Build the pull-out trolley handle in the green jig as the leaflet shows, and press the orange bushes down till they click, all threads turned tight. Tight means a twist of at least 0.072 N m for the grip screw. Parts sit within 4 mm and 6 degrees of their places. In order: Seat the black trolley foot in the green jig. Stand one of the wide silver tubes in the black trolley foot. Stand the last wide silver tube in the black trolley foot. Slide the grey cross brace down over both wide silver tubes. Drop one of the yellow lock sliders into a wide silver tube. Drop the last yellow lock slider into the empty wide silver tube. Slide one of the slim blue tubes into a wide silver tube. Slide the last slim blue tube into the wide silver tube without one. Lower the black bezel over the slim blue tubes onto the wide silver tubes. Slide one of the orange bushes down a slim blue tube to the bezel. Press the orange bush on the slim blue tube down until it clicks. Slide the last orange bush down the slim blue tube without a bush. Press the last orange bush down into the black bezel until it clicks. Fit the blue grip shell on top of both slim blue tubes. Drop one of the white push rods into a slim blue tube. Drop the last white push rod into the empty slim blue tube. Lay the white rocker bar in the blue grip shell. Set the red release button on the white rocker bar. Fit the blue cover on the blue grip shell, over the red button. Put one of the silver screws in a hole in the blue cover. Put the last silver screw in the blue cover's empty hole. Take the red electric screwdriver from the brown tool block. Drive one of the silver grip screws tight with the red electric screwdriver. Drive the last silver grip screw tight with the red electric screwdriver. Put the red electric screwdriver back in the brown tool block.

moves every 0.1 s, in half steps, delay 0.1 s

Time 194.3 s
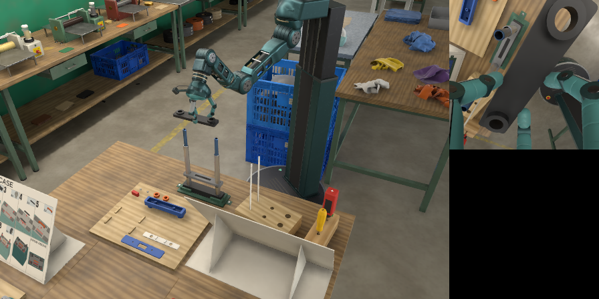C536 R470695586500600500545500589057t500462653i532518652m469518652e513681636

Ri498495499m502495499 B485500500
Ri498495499m502495499
Ri498495499m502495499
Ri498495499m502495499
Ri498495499m502495499
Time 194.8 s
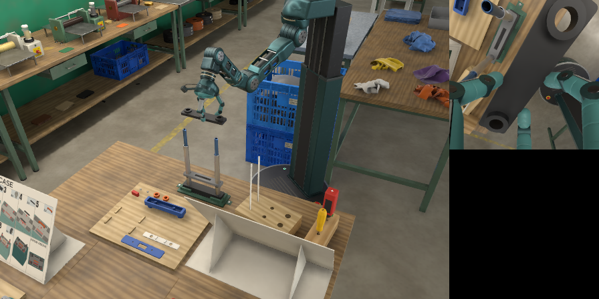C536 R476695589500600500545500589057t500462653i532518652m469518652e519681639

Ri498495499m502495499
Ri497495499m502495499
Ri497495499m502495499
Ri498495499m502495499
Ri498495499m502495499
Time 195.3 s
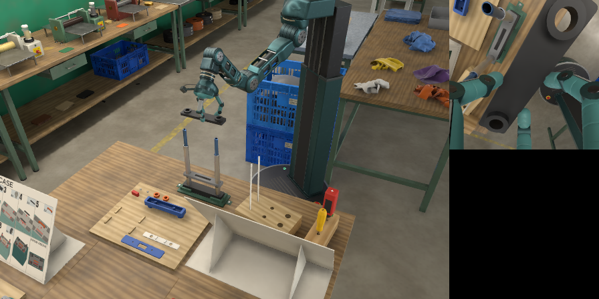C536 R476695589500600500545500589057t500462653i532518652m469518652e519681638

Ri498495499m501495500
Ri498495499m501495500
R498498496i498495499m502495499
R488498485i498495499m502495499
R479500476i498495499m502495499
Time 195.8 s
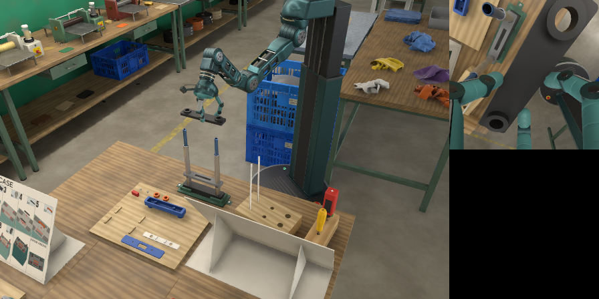C536 R475695589500600500545500589057t500462653i532518652m468518652e519681638

R474500473i498495499m502495499
R477500475i498495499m502495499
R481498480i498495499m502495499
R488498485i498495499m502495499
R493498491i498495499m502495499
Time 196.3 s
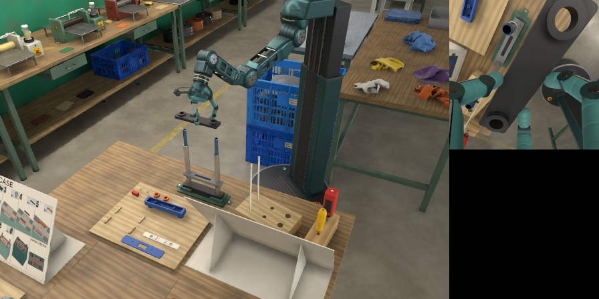C536 R470695583500600500545500589057t500462653i532518652m469518652e517674636

R495500495i498495499m502495499
Ri498495499m502495499
Ri498495499m502495499
Ri498495499m502495499
Ri498495499m502495499
R503500496i498495499m502495499
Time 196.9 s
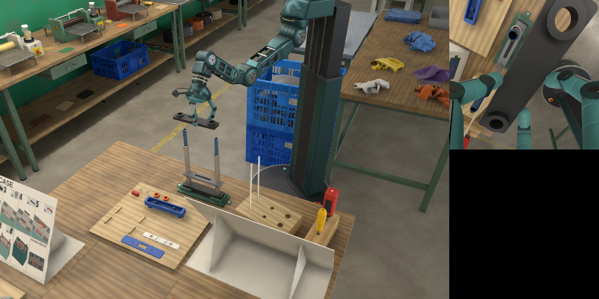C536 R468695581500600500545500589057t500462653i532518652m469518652e517672636

R508506481i498495499m502495499
R514510466i498495499m502495499
R516514454i498495499m502495499
R518516451500502500500i498495499m502495499
R517516456i498495499m502495499
